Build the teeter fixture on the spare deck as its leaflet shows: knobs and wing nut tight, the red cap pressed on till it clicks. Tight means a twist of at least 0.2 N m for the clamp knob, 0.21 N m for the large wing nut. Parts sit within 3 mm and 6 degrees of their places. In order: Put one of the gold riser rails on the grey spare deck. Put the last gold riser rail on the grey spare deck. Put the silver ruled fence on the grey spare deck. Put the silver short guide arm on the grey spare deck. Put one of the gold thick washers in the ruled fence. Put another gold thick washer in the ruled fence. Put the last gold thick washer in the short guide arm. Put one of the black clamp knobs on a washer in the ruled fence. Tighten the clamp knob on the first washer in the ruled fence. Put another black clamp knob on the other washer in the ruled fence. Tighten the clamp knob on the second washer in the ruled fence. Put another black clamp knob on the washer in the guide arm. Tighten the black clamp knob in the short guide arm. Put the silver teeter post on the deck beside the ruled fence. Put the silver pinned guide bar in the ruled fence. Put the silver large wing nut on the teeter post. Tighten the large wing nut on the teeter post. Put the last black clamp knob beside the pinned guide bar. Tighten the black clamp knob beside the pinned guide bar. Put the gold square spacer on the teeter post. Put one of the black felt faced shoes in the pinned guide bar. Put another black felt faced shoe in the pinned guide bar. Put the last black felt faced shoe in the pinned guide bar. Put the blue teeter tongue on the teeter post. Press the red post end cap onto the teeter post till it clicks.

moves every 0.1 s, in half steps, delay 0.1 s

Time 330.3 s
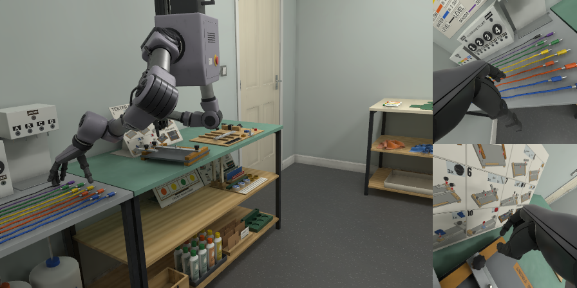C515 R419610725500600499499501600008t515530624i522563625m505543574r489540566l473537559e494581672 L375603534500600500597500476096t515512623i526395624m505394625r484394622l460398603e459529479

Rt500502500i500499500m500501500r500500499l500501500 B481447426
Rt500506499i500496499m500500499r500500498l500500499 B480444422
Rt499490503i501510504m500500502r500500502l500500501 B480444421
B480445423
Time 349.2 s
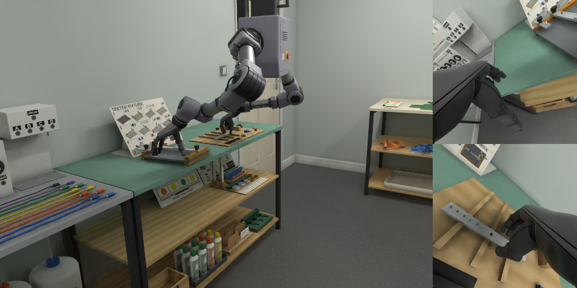C515 R511627789500600501418500557032t515523624i523571626m505570625r489540566l473537559e607567747 L447603602500600500594500466096t515512623i526395624m505394625r484394622l460398603e525529537

hold
hold
hold
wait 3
R499500497
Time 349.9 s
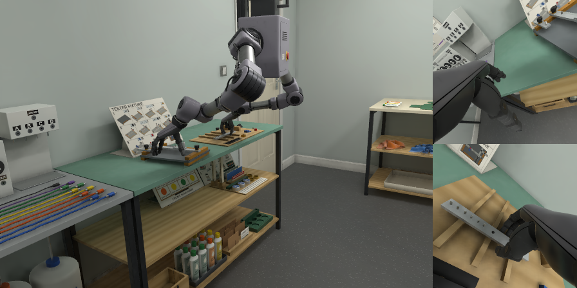C515 R511628789500600501418500557032t515523624i523571626m505570625r489540566l473537559e607568746 L447603602500600500594500466096t515512623i526395624m505394625r484394622l460398603e525529537

hold
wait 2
Rt500501500i500497500m500499500
Rt500505500i499494500m500495500
Rt500508500i499491500m500492500
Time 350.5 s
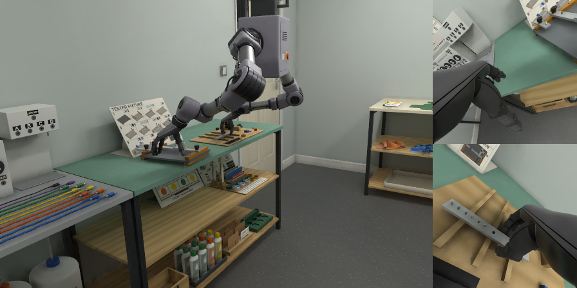C515 R511628789500600501418500557032t515523624i523570626m505570625r489540566l473537559e606568745 L447603602500600500594500466096t515512623i526395624m505394625r484394622l460398603e525529537

Rt500510500i499494500m500490500
Rt500504500m500495500
Rt500505499i500496499m500498499
Rt502517494i499490497m500494496r500500498l500500498
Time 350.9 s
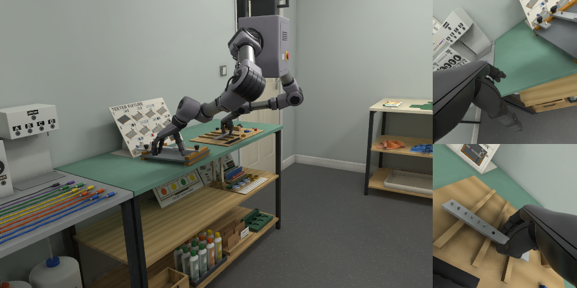C515 R511628789500600501418499557021t515528625i522564626m505564626r489540566l473537559e606568745 L447603602500600500594500466096t515512623i526395624m505394625r484394622l460398603e525529537

Rt503527489i499485494m500489494r500500497
R498494499t503528489i499484494m500488494l500500497
R489462500500492500500t503528488i499484494m500487494r500500497
R476430500500478500500t503528488r500500497l500500498
R458416501500458500500l500500498
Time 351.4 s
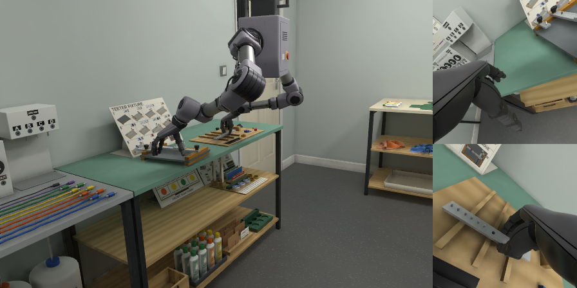C515 R510626789500600501417500556018t515530624i522563625m505563624r489540563l473537556e607567747 L447603601500600500594500466096t515512623i526395624m505394625r484394622l460398603e525529537

R442418499500440500500r500500497l500500498
R440434498500432500500
R449450497498428499500t504528489i499484494r500501497l500501498
R461472498498428499500
